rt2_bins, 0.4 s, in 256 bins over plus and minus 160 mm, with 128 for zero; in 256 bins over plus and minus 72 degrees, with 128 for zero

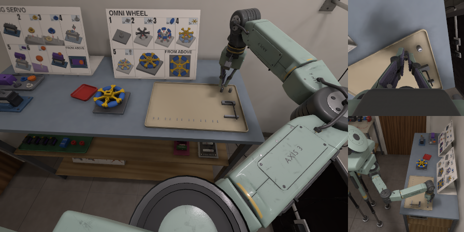R 802 -92 55, 0 0 -100, -30 -95 0, 9. Base. Camera 230 16 489, 60 13 -79, 21 -98 0

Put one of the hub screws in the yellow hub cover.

0 110 183 151 128 128 128 255 128 128 128
